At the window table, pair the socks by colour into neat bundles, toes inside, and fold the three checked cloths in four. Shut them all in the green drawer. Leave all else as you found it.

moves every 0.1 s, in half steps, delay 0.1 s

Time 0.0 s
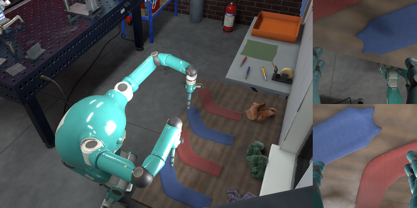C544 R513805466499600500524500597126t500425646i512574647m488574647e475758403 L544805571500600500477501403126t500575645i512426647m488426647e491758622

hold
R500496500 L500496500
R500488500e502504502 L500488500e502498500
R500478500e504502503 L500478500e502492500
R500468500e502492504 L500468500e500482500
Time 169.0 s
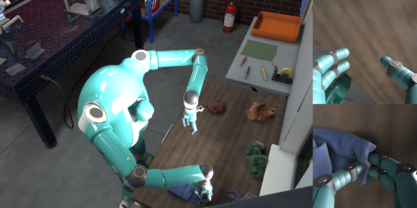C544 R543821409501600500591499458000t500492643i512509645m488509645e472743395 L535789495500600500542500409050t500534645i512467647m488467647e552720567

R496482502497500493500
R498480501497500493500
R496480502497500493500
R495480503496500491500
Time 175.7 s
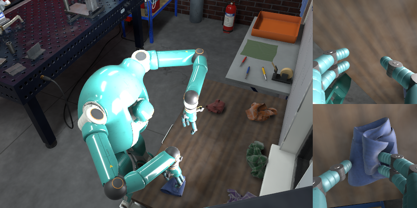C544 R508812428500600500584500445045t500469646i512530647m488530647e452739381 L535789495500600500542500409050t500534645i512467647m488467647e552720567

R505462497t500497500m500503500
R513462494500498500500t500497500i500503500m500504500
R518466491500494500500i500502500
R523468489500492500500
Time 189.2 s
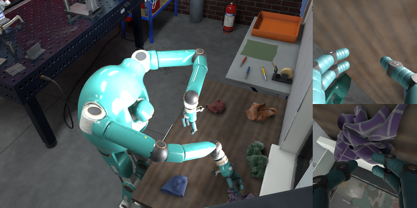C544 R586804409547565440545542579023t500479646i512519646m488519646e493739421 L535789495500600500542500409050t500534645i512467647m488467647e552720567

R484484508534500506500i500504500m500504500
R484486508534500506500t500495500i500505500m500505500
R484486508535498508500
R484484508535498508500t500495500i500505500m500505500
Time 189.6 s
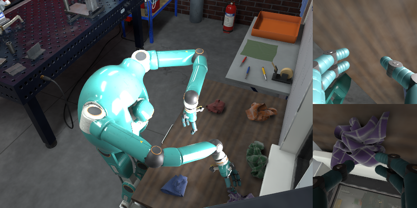C544 R582800411543580458543522587034t500474646i512525646m488525646e489735412 L535789495500600500542500409050t500534645i512467647m488467647e552720567

R486486507532500507500
R487490504525500506500t500496500i500504500m500504500
R490492503520500504500t500498500
hold
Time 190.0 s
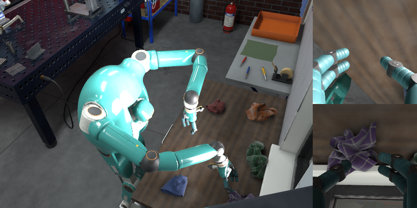C544 R579798413539589478542504591043t500469646i512529647m488529647e485733406 L535789495500600500542500409050t500534645i512467647m488467647e552720567

hold
hold
R500508504t500505500i500495500m500495500
R502516508501500502500
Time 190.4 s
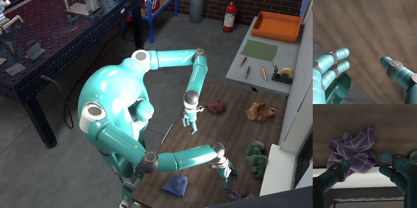C544 R579797413538591482542500591046t500468646i512531647m488531647e485733405 L535789495500600500542500409050t500534645i512467647m488467647e552720567

R503526512502500504500t500505500i500495500m500495500
R503532516502500504500t500504499
R502538519502500504500t500509498i500494499m500494499
R504538518502500504500t500501500i500499500m500499500
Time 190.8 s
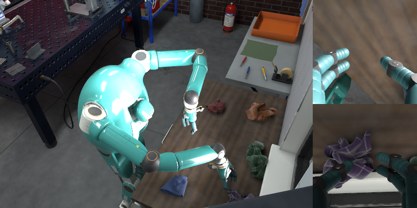C544 R579802416536592483542500591035t500474646i512526646m488526646e486736408 L535789495500600500542500409050t500534645i512467647m488467647e552720567

R504534513502500504500t500498500
R505530511t500496501
R507526505
R506524499
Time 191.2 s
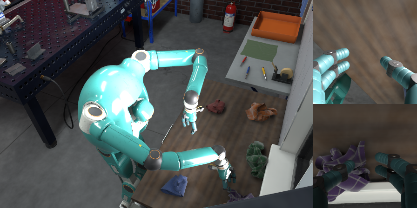C544 R580810419534593484542500591032t500475645i512524646m488524646e488740413 L535789495500600500542500409050t500534645i512467647m488467647e552720567

R505522497
R505522497
R508522498
R508520498
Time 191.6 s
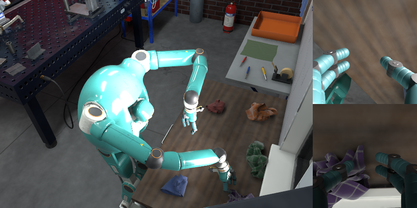C544 R581815419534593484542500591033t500474645i512524646m488524646e490743416 L535789495500600500542500409050t500534645i512467647m488467647e552720567

R505516497
R504512498
hold
hold
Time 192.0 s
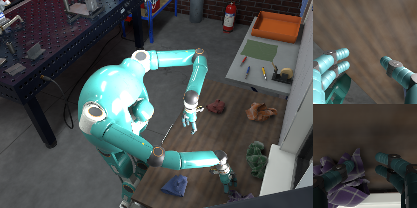C544 R582819418534593484542500591033t500474645i512524646m488524646e491744420 L535789495500600500542500409050t500534645i512467647m488467647e552720567

hold
Rt500502500i500499500m500499500
Rt500507498i500495499m500495499
Rt500503500i500498500m500498500
Rt500507498i500494499m500494499
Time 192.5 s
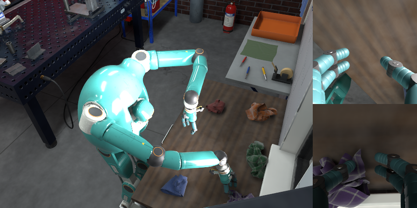C544 R582819418534593484542500591028t500478645i512522646m488522646e491745420 L535789495500600500542500409050t500534645i512467647m488467647e552720567

Rt500500501i500499500m500499500
Rt500506498i500495499m500495499
Rt500499501i500501501m500501501
Rt500506498i500495499m500496499
Rt500498502i500500501m500500501
Rt500503499i500497499m500496499
Rt500499502i500499501m500499501
Rt500505499i500496499m500497499
Rt500499501i500500501m500500501
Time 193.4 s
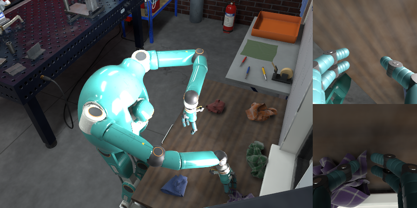C544 R582819418534593484542500591017t500483645i512517646m488517646e491745420 L535789495500600500542500409050t500534645i512467647m488467647e552720567

hold
Rt500500501i500500501
Rt500507498i500495499m500495499
Rt500503499i500497499m500497499
Rt500508497i500493498m500492498
Rt500498501i500501500m500501500
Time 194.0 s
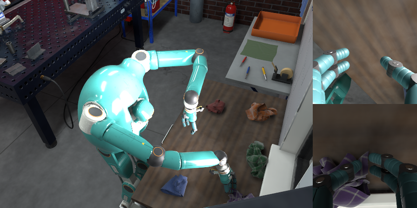C544 R582819418534593484542500591009t500487644i512513646m488514646e491745420 L535789495500600500542500409050t500534645i512467647m488467647e552720567

Rt500505499i500496499m500496499
Rt500510496i500492497m500492497
Rt500513494i500489496m500490496
Rt500497503i500501502m500501502
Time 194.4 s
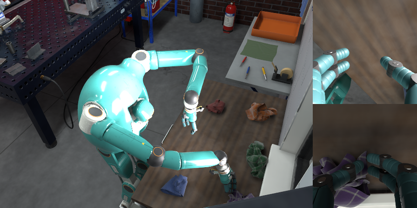C544 R582819418534593484542500591000t500492643i512509645m488510645e491745420 L535789495500600500542500409050t500534645i512467647m488467647e552720567

Rt500497502i500502501m500502501
Rt500505499i500496499m500496499
Rt500496502i500502502m500502502
Rt500500503i500499502m500499502
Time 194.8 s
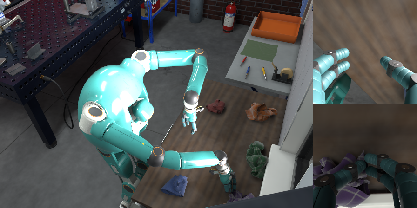C544 R582819418534593484542500591000t500494643i512507645m488507645e491745420 L535789495500600500542500409050t500534645i512467647m488467647e552720567

Rt500499503i500499502
Rt500503501i500496500m500496500
Rt500505500i500495500m500495500
Ri500495500m500495500
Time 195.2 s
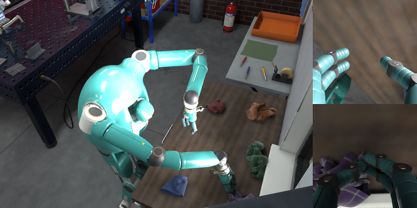C544 R582819418534593484542500591000t500494646i512506647m488507647e491745420 L535789495500600500542500409050t500534645i512467647m488467647e552720567

Ri500495500m500495500
Rt500507497i500495498m500495498
Rt500517491i500487494m500488494
Rt500525485i500481489m500482490
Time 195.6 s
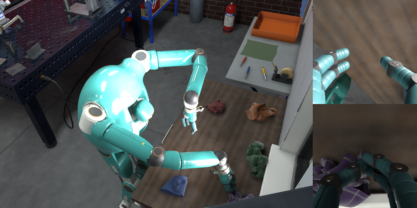C544 R582819418534593484542500591000t500496646i512503648m488504647e491745420 L535789495500600500542500409050t500534645i512467647m488467647e552720567

Rt500525484i500480489m500481489
hold
hold
Rt500522486
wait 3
R498498501
R498494501t500517490i500486492m500486493
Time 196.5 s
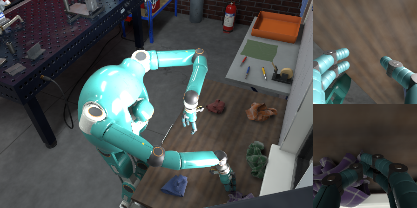C544 R582819419534593484542500591000t500500644i512502646m488502646e491745420 L535789495500600500542500409050t500534645i512467647m488467647e552720567

R497490499t500502497i500498497m500498498
R496486500t500495500i500503499m500502500
R496486500t500485501i500512500m500512500
R496486500t500494501i500504501m500504501
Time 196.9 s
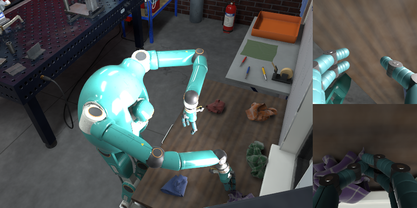C544 R581816419534592484542500591000t500497644i512504646m488504646e490744418 L535789495500600500542500409050t500534645i512467647m488467647e552720567

R496486500t500488501i500511501m500511501
R496486500t500496500i500504500m500504500e498484487
R496486500t500491500i500510500m500509500e499484489
R496486500t500497500i500503500m500503500
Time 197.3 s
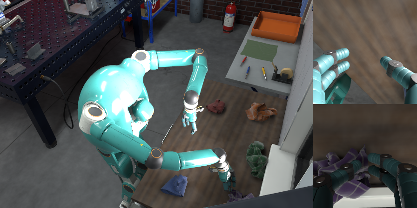C544 R581813419534592484542500591011t500485645i512513646m488513647e489741415 L535789495500600500542500409050t500534645i512467647m488467647e552720567

R496486500t500492500i500508500m500508500
R496488500t500496500i500504500m500504500
R496488497t500493500i500507500m500508500
R496488495t500497500i500504500m500504500
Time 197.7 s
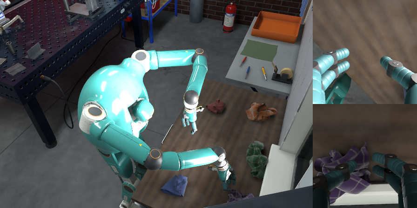C544 R580811419534593484542500591025t500478645i512520646m488520647e488740413 L535789495500600500542500409050t500534645i512467647m488467647e552720567

R496488497t500494500i500506500m500506500
R497488499t500497500i500504500
R496488497t500494500i500506500m500506500
R496488495t500497500i500504500m500504500
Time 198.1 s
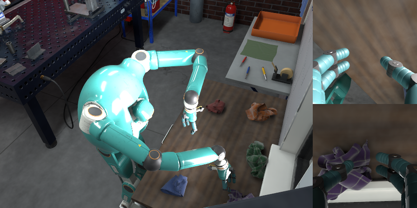C544 R579808418534593484542500591036t500473646i512526647m488526647e488738411 L535789495500600500542500409050t500534645i512467647m488467647e552720567

R495488498t500494500i500506500m500506500
R495488498t500496500i500504500m500503500
R496490497t500494500i500505500m500505500
R496490497t500497500
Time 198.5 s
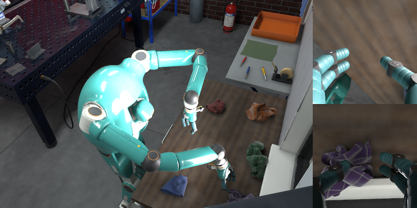C544 R578805417534593484542500591047t500467646i512531647m488531647e487737409 L535789495500600500542500409050t500534645i512467647m488467647e552720567

R496490497t500496500i500504500m500504500
Rm500503500
R500496500
hold
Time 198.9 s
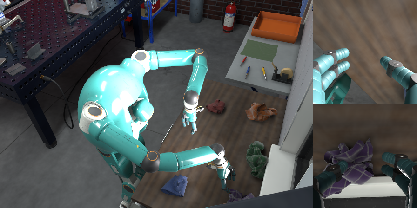C544 R577804417534593484542500591055t500463646i512535647m488535647e486736408 L535789495500600500542500409050t500534645i512467647m488467647e552720567

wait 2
R500498500 L500498500
R500496500e501500488 L500496500e507504501
R500494500e504506476 Le515510499
Re507514468 L500498500e521518497
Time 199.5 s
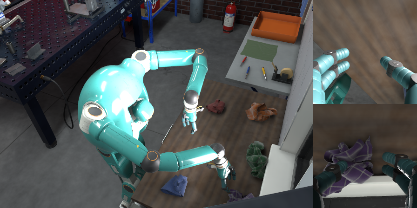C544 R577803417534592484542500591055t500463646i512536647m488536647e486735407 L535788495500600500542500409050t500534645i512467647m488467647e552720567

Re507514463 Le523520498
Re509518463 Le524522495
Re509524464 L501498502e526526494
Re510526466 Le523528493
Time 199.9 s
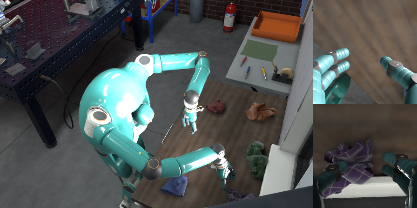C544 R577803417534593484542500591056t500463646i512536647m488536647e488740400 L535788495500600500542500409050t500534645i512467647m488467647e557725566

R502496499e510526471 L500498500e521530492
Re508526476 Le518530491
R500498500e508526480 L500498500e514528493
Re506524486 L500500500e512524492
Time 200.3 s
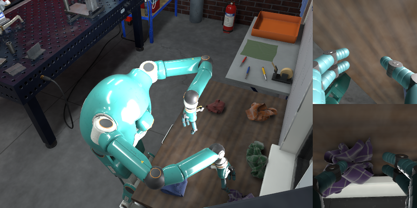C544 R577803417534593484542500591056t500463646i512536647m488536647e490746393 L535788495500600500542500409050t500534645i512467647m488467647e562732565

R500500500e506522490 L500502500e510520493
R500502500e505516493 Le506516495
Re502512495
L500502500
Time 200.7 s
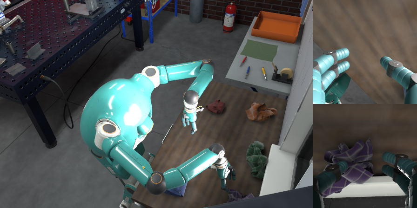C544 R577803417534593484542500591056t500463646i512536647m488536647e491751391 L535788495500600500542500409050t500534645i512467647m488467647e564736564

hold
hold
hold
hold
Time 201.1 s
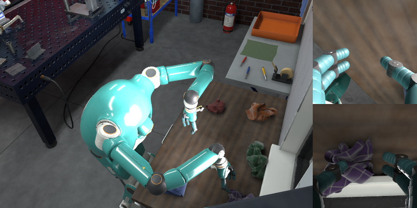C544 R577803417534593484542500591056t500463646i512536647m488536647e492751391 L535788495500600500542500409050t500534645i512467647m488467647e564737564

R500502500501500502500
R502504499503500507500
R505504497507500514500
R508506494510500522500
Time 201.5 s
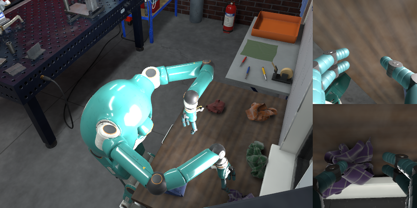C544 R577803417532593485542500591056t500463646i512536647m488536647e492751391 L535788495500600500542500409050t500534645i512467647m488467647e564737564

R511508490513500527500
R511510490515500531500
R510510493515500531500
R509506496511500523500
